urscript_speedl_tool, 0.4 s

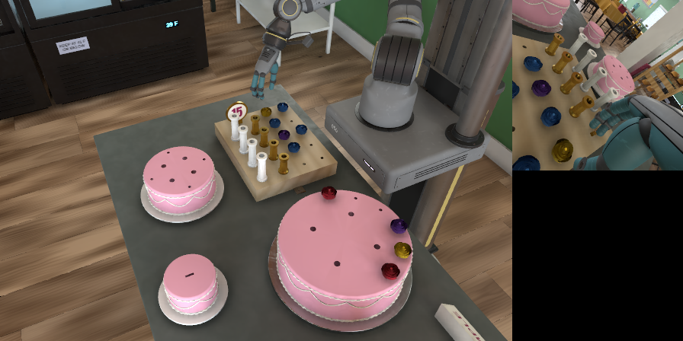R 15 689 1000, 0 100 0, -62 0 -79, 39, tips 13 14 104, 20 65 105, 6 65 105. Base. Camera 1571, -1 70 71, 100 2 0

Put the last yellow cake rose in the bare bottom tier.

speedl(in_tool([0.001, 0.001, 0.022, 0.01, 0.01, -0.15]), a=5)
rq_move(131)
set_thumb([0.000, 0.000, 0.000])
set_index([0.000, 0.000, 0.000])
set_middle([0.000, 0.000, 0.000])
set_base([0.000, 0.000, 0.000])
